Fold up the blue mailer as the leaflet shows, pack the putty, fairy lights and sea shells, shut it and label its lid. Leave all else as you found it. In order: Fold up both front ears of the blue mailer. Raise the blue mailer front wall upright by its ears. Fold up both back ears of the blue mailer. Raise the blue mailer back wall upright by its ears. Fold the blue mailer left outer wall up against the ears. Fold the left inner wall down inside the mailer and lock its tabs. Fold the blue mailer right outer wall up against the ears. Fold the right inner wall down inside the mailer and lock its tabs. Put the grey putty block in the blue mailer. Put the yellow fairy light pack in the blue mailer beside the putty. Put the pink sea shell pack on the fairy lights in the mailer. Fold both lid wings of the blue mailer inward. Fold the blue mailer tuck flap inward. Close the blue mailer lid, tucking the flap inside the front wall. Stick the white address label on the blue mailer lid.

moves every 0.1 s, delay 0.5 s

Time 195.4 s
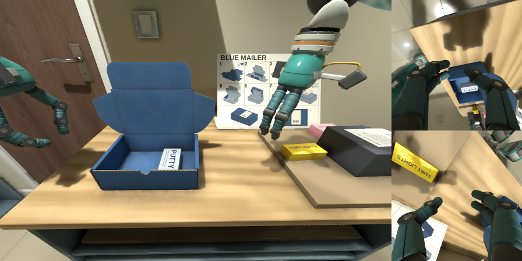C531 R555536317494600499431495428055t500464645i512536647m488536647e615479270 L428536307526597500525493597026t500522645i512479647m488480647e373476244 E500531

R526504506500474501500
R513502503500487500500e502496499
hold
hold
hold
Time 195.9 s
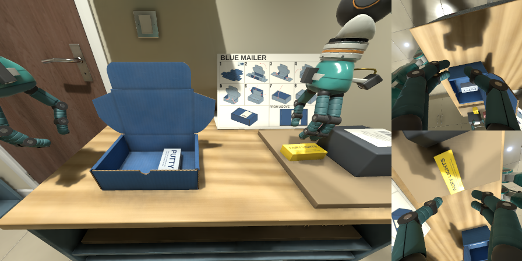C531 R574539321493600494486493401055t500464645i512536647m488536647e621478264 L428536307526597500525493597026t500522645i512479647m488480647e373476244 E500531

hold
R499516497i500499500m500499500
R499531494
R499533495
R500525498
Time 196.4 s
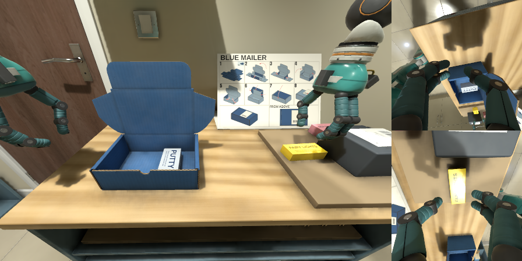C531 R581540323494600492509493401055t500464645i512536647m488536647e622476263 L428535307526597500525493597026t500522645i512479647m488480647e373476244 E500531

R500522499
R500519499
R500511499
hold
hold
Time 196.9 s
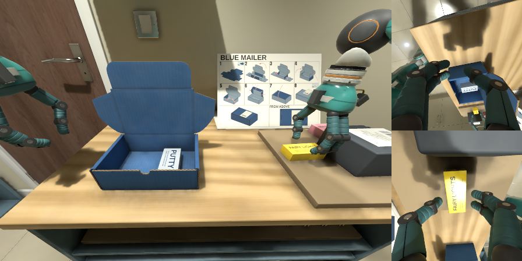C531 R581551321494600492509493401054t500464646i512535647m488535647e622481263 L428535307526597500525493597026t500522645i512479647m488480647e373476244 E500531

Rt500504500i500496500m500496500
Rt500505500i500495500m500495500
Ri500495500m500495500
Rt500505500i500495500m500495500
Rt500505500i500495500m500495500
Rt500505500i500495500m500495500
